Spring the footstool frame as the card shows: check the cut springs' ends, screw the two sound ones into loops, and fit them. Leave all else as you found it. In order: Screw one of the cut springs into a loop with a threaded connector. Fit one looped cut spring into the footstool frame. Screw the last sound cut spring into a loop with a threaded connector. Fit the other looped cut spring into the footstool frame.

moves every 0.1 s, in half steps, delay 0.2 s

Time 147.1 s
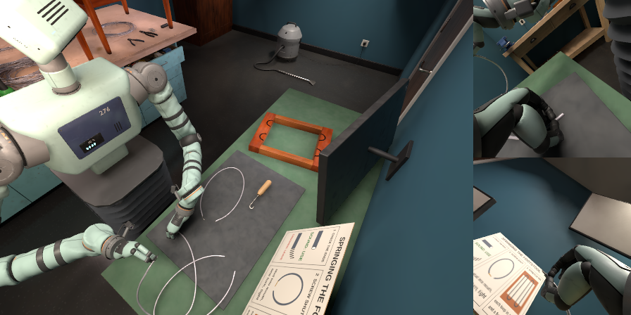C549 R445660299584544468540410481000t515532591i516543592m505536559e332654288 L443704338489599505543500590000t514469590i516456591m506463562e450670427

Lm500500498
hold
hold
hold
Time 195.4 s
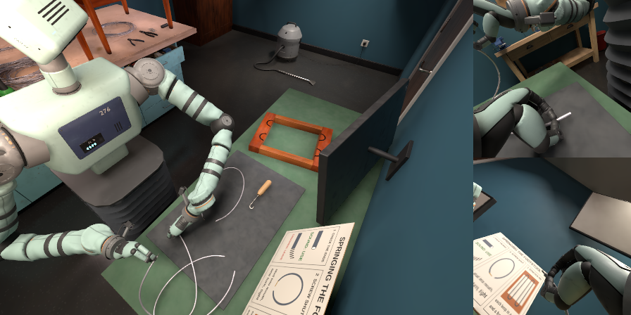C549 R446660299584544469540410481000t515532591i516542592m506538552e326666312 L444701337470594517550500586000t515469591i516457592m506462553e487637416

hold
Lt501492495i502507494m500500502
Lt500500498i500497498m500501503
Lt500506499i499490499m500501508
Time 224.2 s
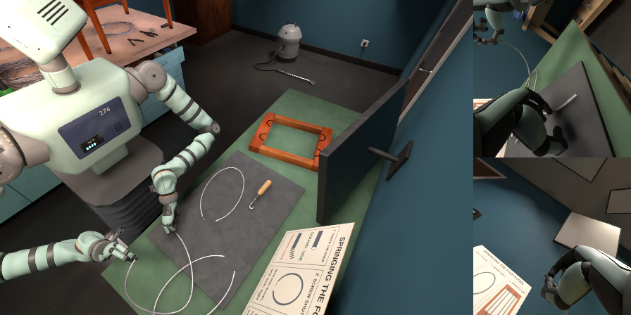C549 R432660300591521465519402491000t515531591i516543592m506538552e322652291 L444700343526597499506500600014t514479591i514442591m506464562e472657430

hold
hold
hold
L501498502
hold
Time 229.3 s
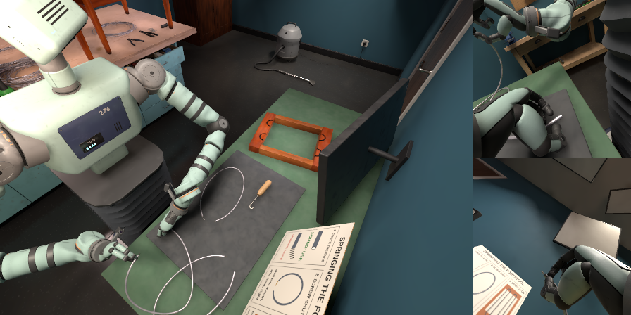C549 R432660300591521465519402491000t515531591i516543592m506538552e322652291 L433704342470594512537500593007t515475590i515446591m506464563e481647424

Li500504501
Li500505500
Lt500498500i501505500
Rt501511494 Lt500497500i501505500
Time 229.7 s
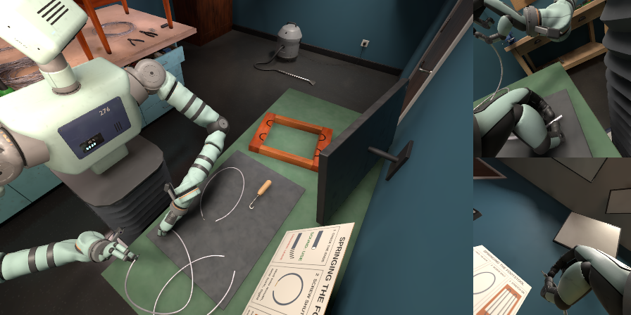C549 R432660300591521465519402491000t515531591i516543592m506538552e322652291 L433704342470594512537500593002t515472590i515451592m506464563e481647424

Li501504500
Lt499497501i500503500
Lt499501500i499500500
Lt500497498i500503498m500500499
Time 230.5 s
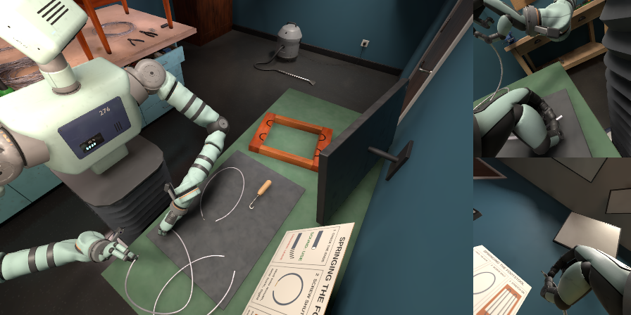C549 R432660300591521465519402491000t515531591i516543592m506538552e322652291 L433704342470594512537500593000t515469589i516457591m506464561e481647424

Lt500494498i500505497m500500498
hold
Lt500493497i501506496
R500492502 L498498501
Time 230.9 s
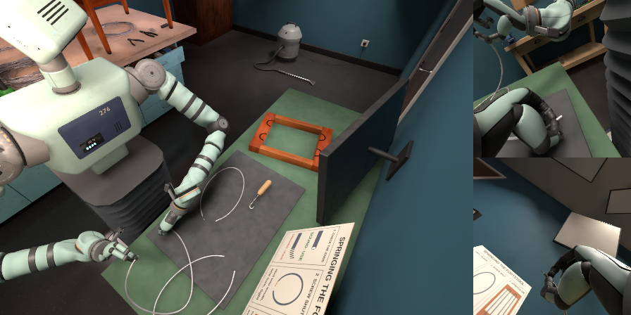C549 R432660300591521465519402491000t515531591i516543592m506538552e322652291 L433704342470595512537500593000t515469590i516457591m506464559e481647424

R500484502 L498494501t501492497i502508496m500500499
R500480502 L500490502t501491496i502508495
R500480502 L500486502i502509494
R500478502 L500486502t501489495i502510494m500500498
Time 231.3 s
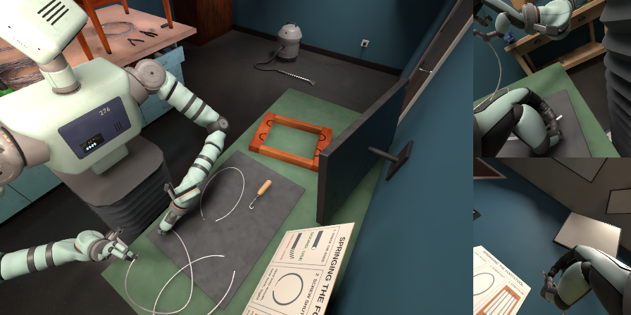C549 R432658300591521465519402491000t515532591i516543592m506538552e322651291 L433703342470594512537500593000t515469590i516457592m506464558e482646424

R498478501 L500488502t501489494i502510493m500500497
R498484501 L500490502t501488494i502511493
R500492502 Li502511492m500500498
hold
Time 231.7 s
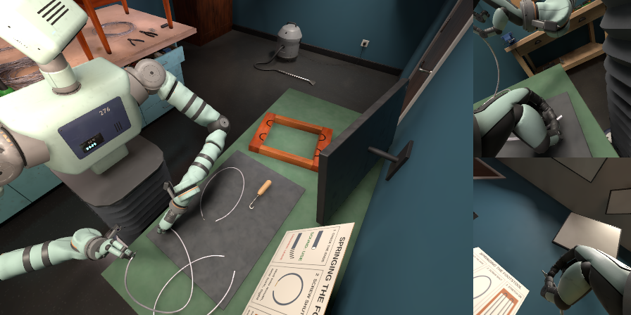C549 R432654300591521465519402491000t515532591i516543592m506538552e321650290 L433701342470594512537500593000t515468591i516457592m506464556e482646424

R500496502 Lm500499498
hold
hold
hold
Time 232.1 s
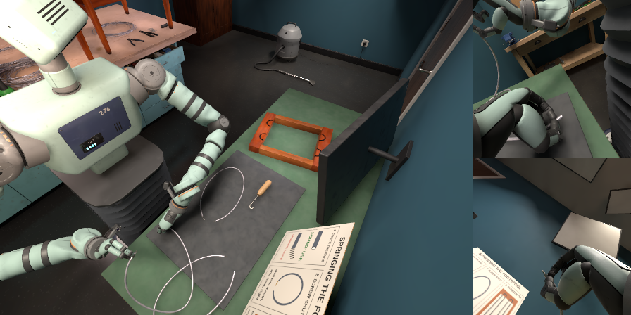C549 R432654300591521465519402491000t515532591i516543592m506538552e321650290 L433701342470594512537500593000t515468591i516457592m506463554e482645424

R501498504
hold
hold
hold
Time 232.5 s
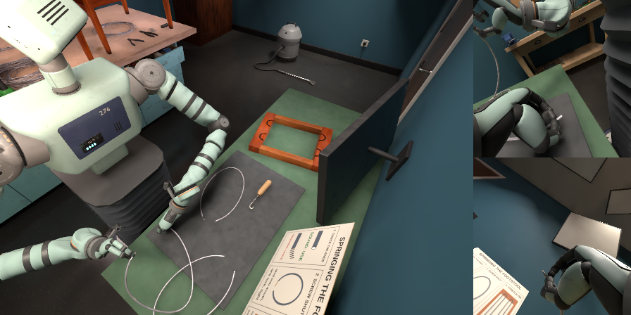C549 R432654300591521465519402491000t515532591i516543592m506538552e321650290 L433701342470594512537500593000t515468591i516457592m506463553e482645424

R517468508494494492500 L500494502498498501500
R534438512489490487500e537496474 L500490502496498501500
R540432514489488485500e544494470 L502490500496498501500
R540432514487486485500 L504490501497498503500
R540430514487484485500 L502490500497496503500
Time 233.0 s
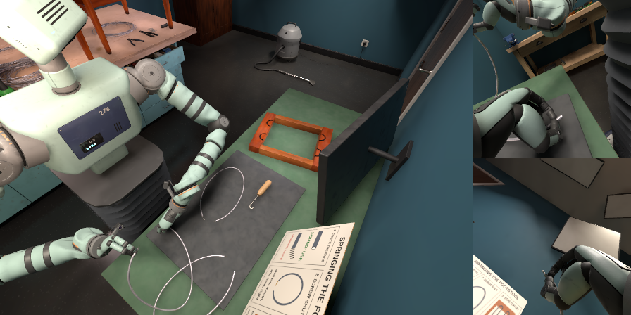C549 R436647301594515468514401496000t515532591i516543592m506538552e325650287 L433700342469595510536502593000t515468591i516457592m506463553e483645425

R537430515485484484500 L502488500495496503500
R537430515486484482500i503487490 L502486500493498502500
R537430515486484482500 L504486499493496502500
R536430515484484482500 L504484499493494504500
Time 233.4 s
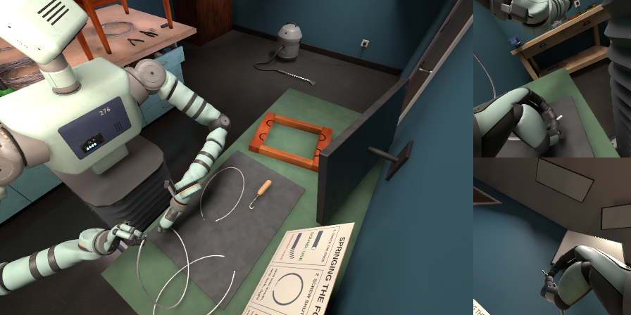C549 R446632305598501478502400506000t515532591i516543592m506538552e336648281 L434698341467594507534505594000t515468591i516457592m506463553e483645427

R533428516484482480500 L504480499491494504500
R531428518486482480500 L507476498486492505500
R528428519490482481500 L510470494480490505500
R526430519494484484500 L512464495476488506500
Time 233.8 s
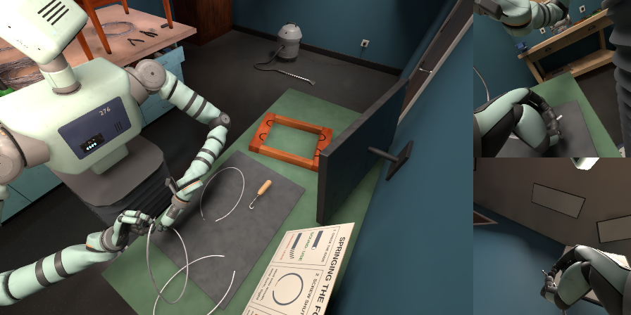C549 R454616308598484492486402517000t515532591i516543592m506538552e348644276 L435695340464593500530511595000t515468591i516457592m506463553e483646430

R522434518497486487500e549476485 L514462495474486506500t502487492i503513491
R513438513502486490500 L514468493471488501500t502485490i503515489
R506440510510486492500 L512476493470490497500t503482488i504516487
R497442512514486493500 L510482494469492492500t503480486i504518485
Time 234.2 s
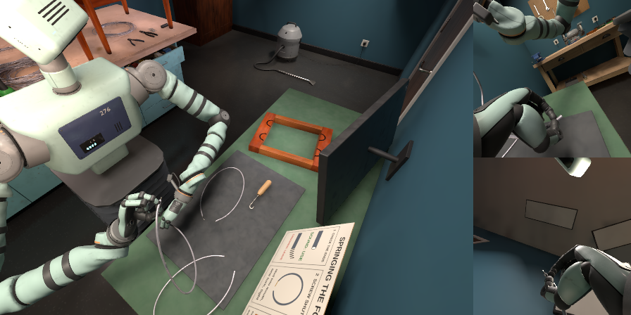C549 R460601312596472505472406519000t515532591i516543592m506538552e360639272 L438687338461590481520529594000t515468591i516457592m506463553e481648437

R490444514516486494500 L509488496470492489500t504478484i505520483
R486446515520486495500 L507490496473494485500i505519483m500499499
R484446517520484495500 L508490494474496481500i505520483
R486450517518484494500t500512494i503486488 L510488494476496480500i505519483
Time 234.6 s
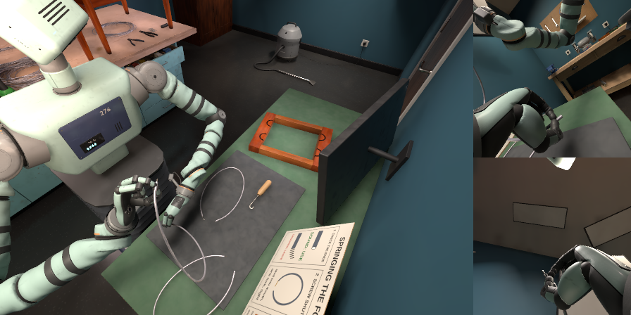C549 R461588315593466513465406506000t515532591i516543592m506538552e365638272 L441683336468585458516549586000t515468591i516458592m506463553e476652444

R486452515518484494500t501514492i504484486 L511488497477496478500i505520482
R485452511517482496500t501517490i504483484 L511488497477498476500t505476481i506521480
R485452511515482496500t501514492i504484486e518494500 L513486497479498476500t504477483i505520482
R484454508514484495500t501516490i504483484 L517484498479496476500t503480487i504517486
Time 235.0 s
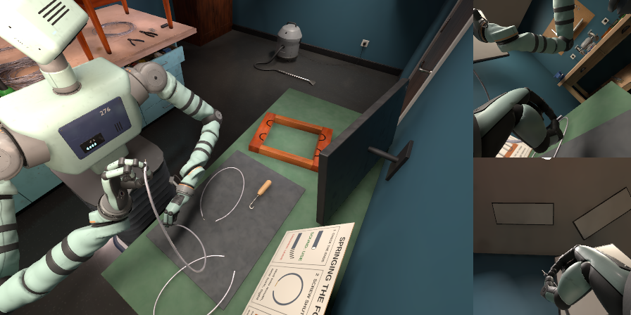C549 R457577318590460519462408488000t515532591i516543592m506538552e370640274 L444681334482579442523561576000t515468591i516458592m506462552e472655448

R484458506512486495500t501514492i504484486 L517484498479496478500t502484490i503514489m500500499
R491474504507492498500t500510495i503487489 L508490500487498487500t502486491i503513490
Lt502487492i503512491
R497496503500500498500 Lm500500501
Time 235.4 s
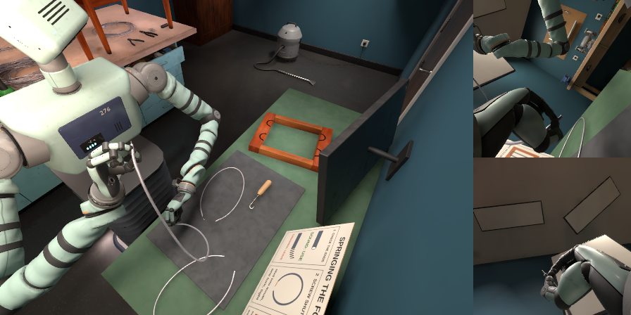C549 R454567320586455525462412473000t515532590i516543592m506538552e374639275 L448678332497570429533568566000t515468591i516458592m506462552e471656450

hold
R498496501
hold
hold
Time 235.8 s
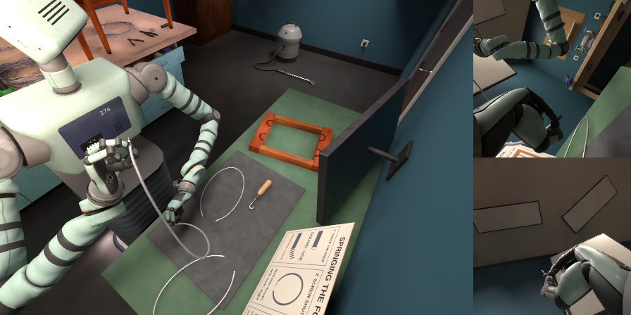C549 R454566320585455526462412471000t515532591i516543592m506538552e374639275 L448678332499569428534568565000t515468591i516458592m506462552e470657450

R493490502500498498500 L510490500495496488500
R489482502501496496500 L522484501489492477500
R487478501501496496500 L528482503486490472500t502486491i503513490
R487478501501496496500 L529482501486490472500t503483489i504515488
R489480502 L527482500488490472500t503481487i504517486
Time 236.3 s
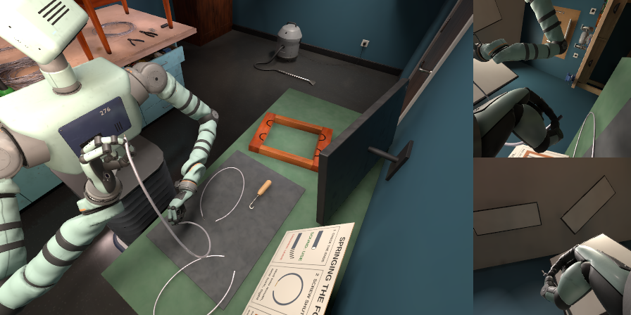C549 R453564320584453527461413470000t515532591i516543592m506538552e375639275 L452676332509565425540567563000t515468591i516458592m506462552e468658451

R489480502501498496500 L529482501488488472500t503482488
R487482501501496496500 L529480501488488472500t503481487
R487482501501496496500 L527480500488488472500t503479486i504518484
R490482500501496496500 L527480500488488472500t504477483i505520481
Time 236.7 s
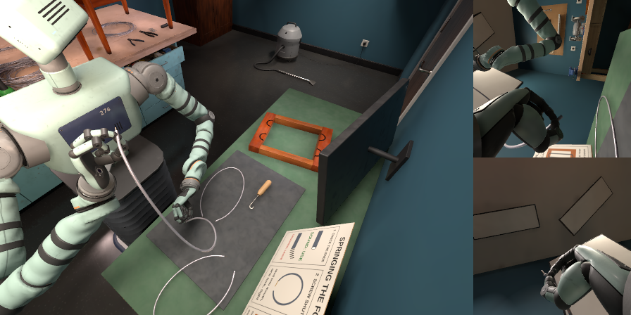C549 R450560320582451529460414468000t515532591i516543592m506538552e375638274 L461671332531552420550563560000t515468591i516458592m506462553e462661454

R490484500501496496500 L529480501490488473500t504476481i505522479
R490484500500496498500 L529478501490488473500t504479485i505519483
R492484500500496498500 L529478501488488472500t503482488i504516487m500500499
R492486500499496498500e500488492 L526480502489488470500t502486491i503513490
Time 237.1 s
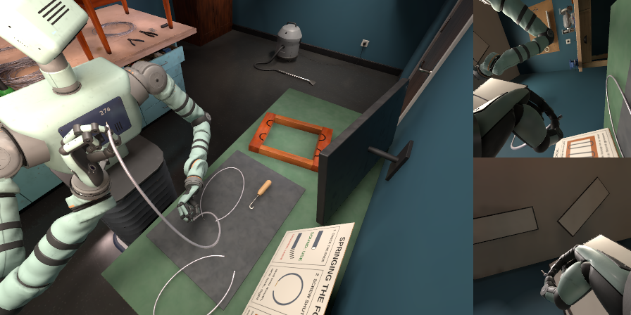C549 R449557320580449531459415467000t515532591i516543592m506538552e375637274 L467667332545539420556557560000t515468591i516458592m506462553e459663454

R492486500e498488491 L528480503491486471500t502487492i503512491
R492486498500498498500e499494496 L528480503490486473500
R492488498500498498500 L526478502488488472500m500500501
R492490498500498500500 L526478502488488472500
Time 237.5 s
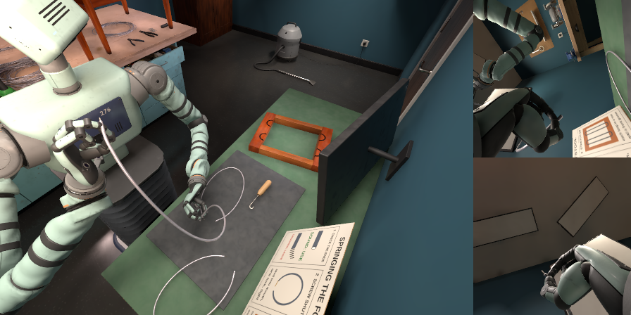C549 R447554319579448533459416466000t515532591i516543592m506538552e375635273 L474663332560522423562549561000t515468591i516458592m506462552e455666453

R492490498500498500500 L524480504490488473500
R493490496498498500500 L523482506490488473500
R495492495 L523482506490490473500
R495492495 L523480506489490470500
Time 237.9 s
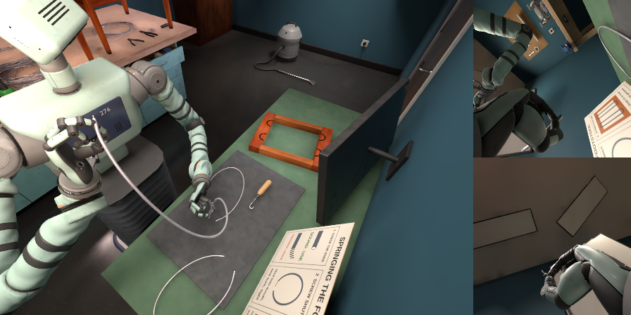C549 R446553318578448535459416465000t515532591i516543592m506538552e375634272 L480658333569502427566540563000t515468591i516458592m506462553e451668451

R495492497 L523480508489488470500
R495494497498500501500 L522482510490490473500
R495494495e494504501 L522482510491490471500
R496494493498502501500e497510505 L520480509489490470500
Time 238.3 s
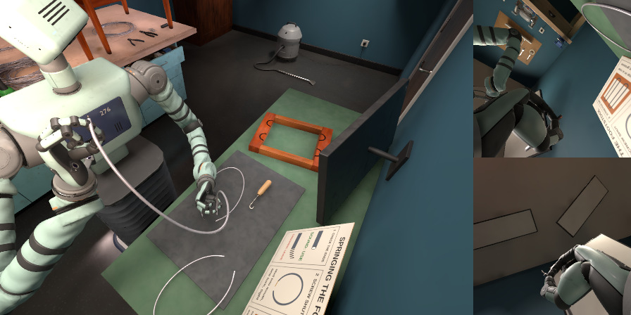C549 R445551317578448535459415466000t515532591i516543592m506538552e373633271 L486654334572481434569530566000t515468591i516458592m506462553e449669449

R498496493e495510503 L520480511489492470500
R498496493498502501500e494504501 L520480511491492471500
R498496491498504501500e491498496 L518480511491492471500
R496498491498504501500 L516480512489492470500e514496493
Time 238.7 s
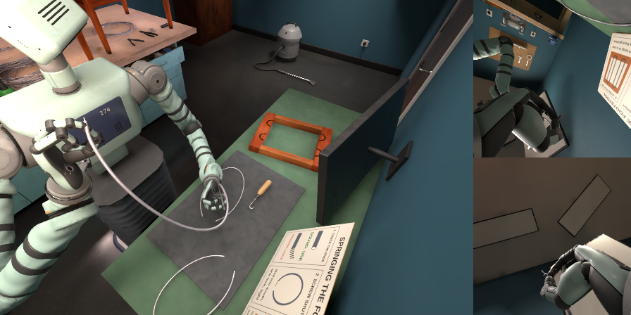C549 R445551315579450536460414468000t515532591i516543592m506538552e372634271 L491649337569459441570519569000t515468591i516458592m506462553e449670447

R496498491498504501500 L513478513489494470500e516496494
R498498491498504501500 L515476514491494471500
R500500492498506501500 L514478512491494471500
R500500492496506501500 L512480511491496471500
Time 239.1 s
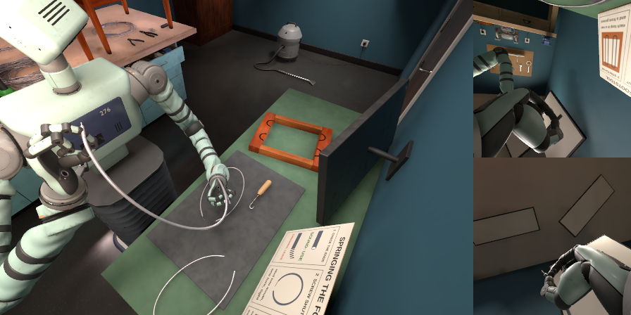C549 R445551312581452534461413471000t515532591i516543592m506538552e369633270 L495645339561440448570508571000t515468591i516458592m506462553e451669446

R500500492496506501500 L511480513491496471500
R500502490498508501500 L509478514489496470500
R500502490498508501500 L507478512489496470500
R500504490496508501500 L505478512489496470500
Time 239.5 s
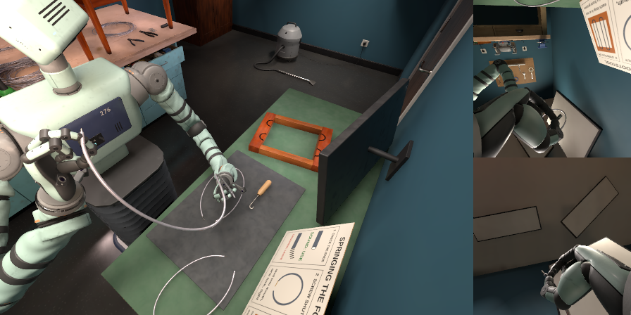C549 R445552309583454531460412475000t515532591i516543592m506538552e367632269 L497639343545422456567497574000t515468591i516458592m506462553e455668444

R502504490496510501500 L503480511489496470500
R502504490496510501500 L503480511489496470500
R502504490496510499500 L502480511489498470500
R502506490496510499500 L500478510489498470500
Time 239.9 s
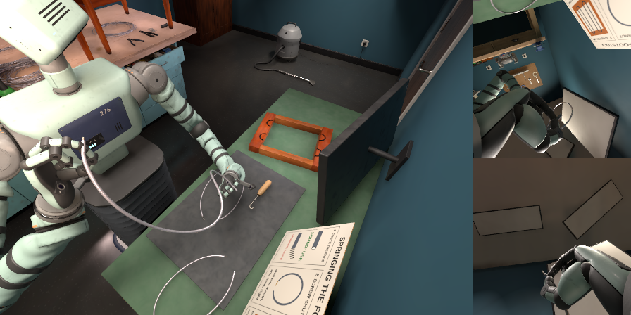C549 R446554307585455527460411480000t515532591i516543592m506538552e365632269 L498636345529412463564489576000t515468591i516458592m506462553e458666442

R502506492496510501500 L500480510491498469500
R504506493496510501500 L500480508491498469500
R506508493496510501500 L498480508489500470500
R506510493496510501500 L496480507489500470500
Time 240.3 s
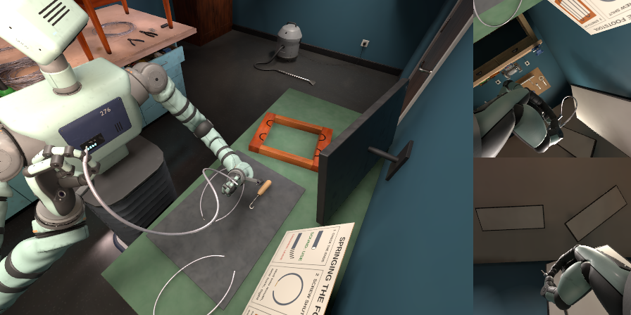C549 R447556304587456521458410486000t515532591i516543592m506538552e363632268 L498632347508405470559480578000t515468591i516457592m506462553e463664440

R503510495494510499500 L497480505491500469500
R505510497494510499500 L495480505491500469500
R507512498494512499500 L495478505491500469500
R507514498492512498500 L493476504493502469500
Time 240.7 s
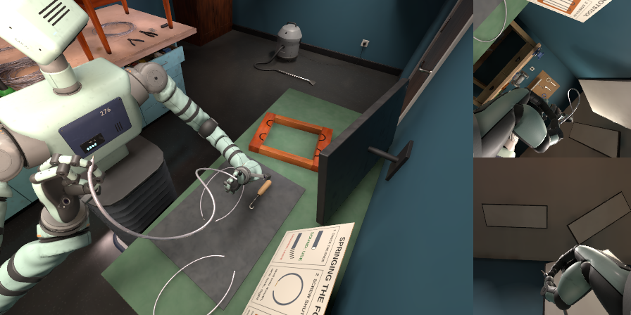C549 R449559302589457516457410493000t515532591i516543592m506538552e362633269 L497628348485404477554473580000t515468591i516457592m506462553e469660437

R507514498490512498500e499496498 L493478504493502469500
R508516500490514498500e500498500 L493478502493502469500
R508516502493514496500e503502503 L492478500495502470500
R504510501494508499500e502502500 L494484501
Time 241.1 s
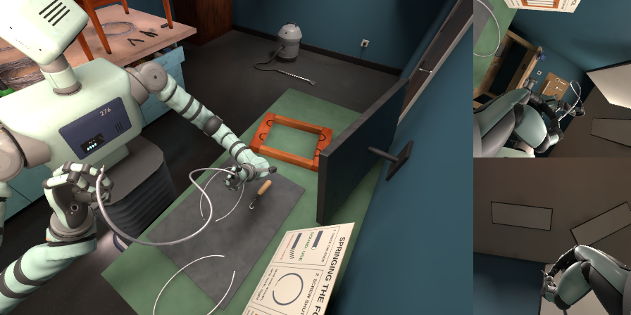C549 R451563301589456510456410503000t515532591i516543592m506538552e362633269 L495624349462409483547465581000t515468591i516457592m506462553e475655435

L498494501499500494500
L498496501
L498496501500500500500
hold
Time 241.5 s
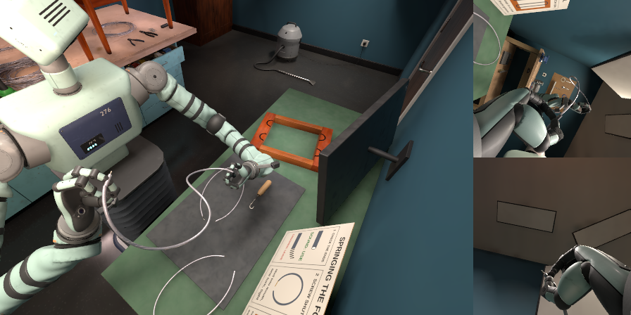C549 R452565300589456507455411508000t515532591i516543592m506538552e362634269 L494622349452414485543462582000t515468591i516457592m506462553e478652434

hold
L496496501
hold
R497496503500500498500
hold
R500498502
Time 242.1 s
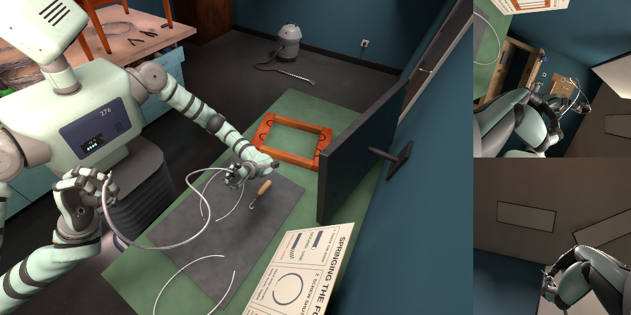C549 R452565300589456507455411508000t515532591i516543592m506538552e362633269 L493622349452413485543462582000t515468591i516457592m506462553e478652434

hold
R500500498501500502500 L495494503498502493500
R501504494503498505500 L493488504495504480500
R504508491505498505500 L493484504492506473500
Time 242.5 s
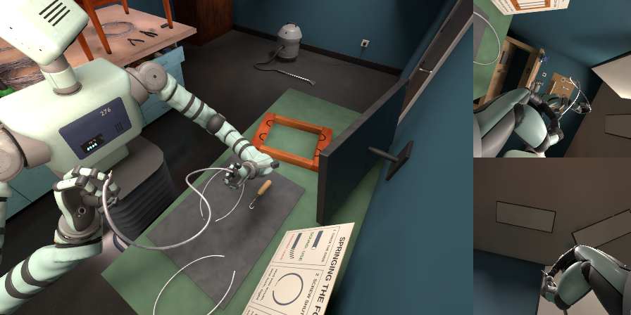C549 R452565301589455507455411507000t515532591i516543592m506538552e362634269 L493622349452413485544462582000t515468591i516457592m506462553e478652434

R507512489505500505500 L491482502493506469500
R509514488505500505500 L489482502493506468500
R511512488505502505500 L487482503495508470500
R511512490505502505500 L487482503497508470500
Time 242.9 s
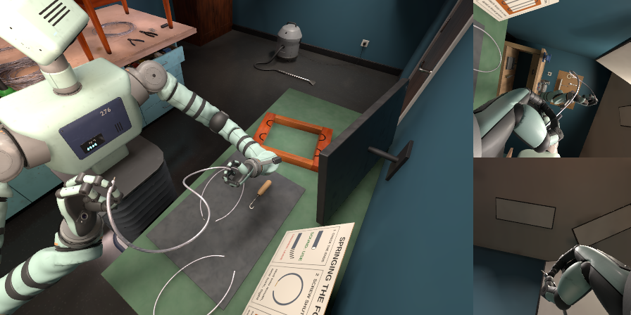C549 R454567298591458506458409504000t515532591i516543592m506538552e361635269 L492619349437423491539458582000t515468591i516457592m506462553e483647433

R510514492505502503500 L489482502501508469500
R512514493505504503500 L490482500504508468500
R512514495505504503500 L490484500504508468500
R511514498503502503500 L488484497506506468500
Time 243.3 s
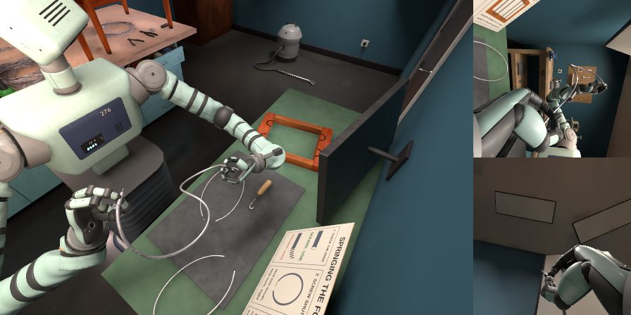C549 R457571296592461504461408501000t515532591i516543592m506538552e362636270 L489617350420440496533451581000t515468591i516457592m506462553e488639431

R510512500503502503500 L487484495508506469500
R508512502503502503500 L487484495510506469500
R507514504503500503500 L487484493511504470500
R509514506501500502500 L488484491511502470500
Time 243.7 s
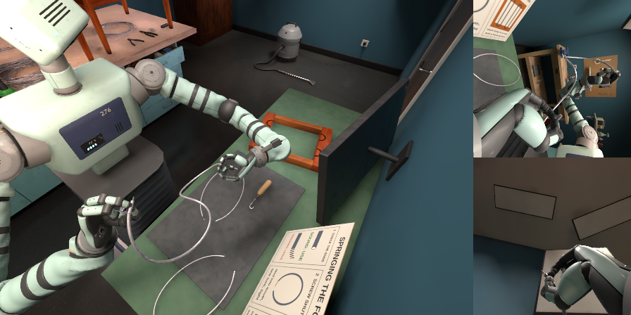C549 R460575294593464500464407498000t515532591i516543592m506538552e363639272 L487615349408461499525440576000t515468591i516457593m506462553e493630430

R508514508501502502500 L486486488511502470500t502489494i503511492
R508514510501502504500e505502503 L486486488511502470500
R505512512 L484486488513502470500t502488493i503512491
R505514514499500504500t500511495i504485487 L483486486515500471500
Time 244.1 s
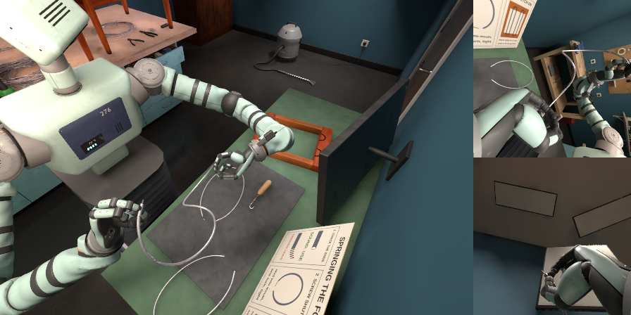C549 R462579295594466499466406497000t515532591i516543592m506538552e364641274 L484613346402483499511430570000t514468590i516458592m506462553e496621429

R506516516499502504500t499510496i503486488 L483486484513500470500
R506516516499502504500 L483488484513498472500
R506516518497502503500 L481488483515496473500
R504512515498502501500 L486490488511498478500
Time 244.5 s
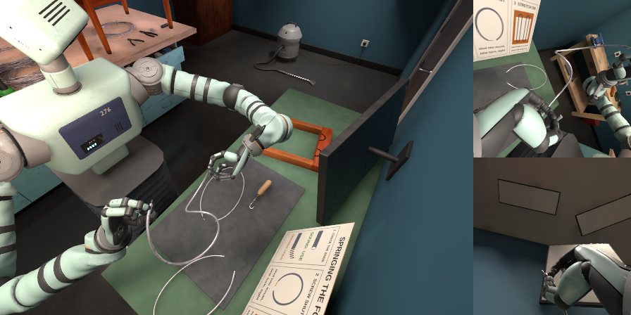C549 R464583298595468498468405497000t515532591i516543592m506538552e365642275 L481611343400505499495422562000t514468591i516458592m506462553e498611426

Rt500511495i504485487 L493494496505498489500
Ri504486487
Rt499510496i503486488
hold
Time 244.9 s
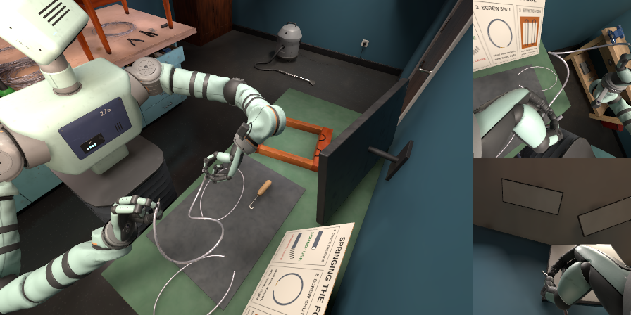C549 R465586300595470497470405498000t515532591i516543592m506538552e366644276 L479610340402520498482419555000t514468591i516458592m506462553e499605423

hold
hold
hold
R510506492496508499500 L482506508497510497500
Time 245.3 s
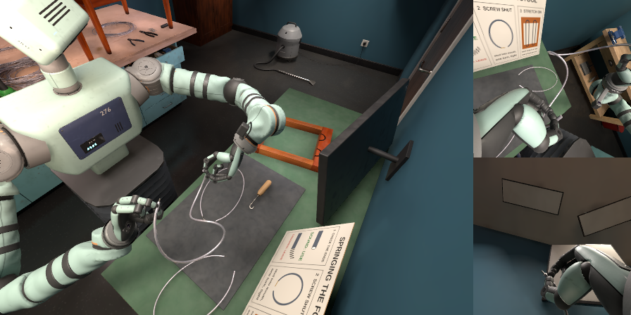C549 R466586300595470497470405498000t515532591i516543592m506538552e366644276 L479611340402520498482419555000t514468591i516458592m506462553e499605423

R522514485492514500500 L467514517495520495500
R526514486491514502500 L467516517498520489500
R521512489491512502500 L472516512502518484500
R515512497491506504500 L478514505505514481500
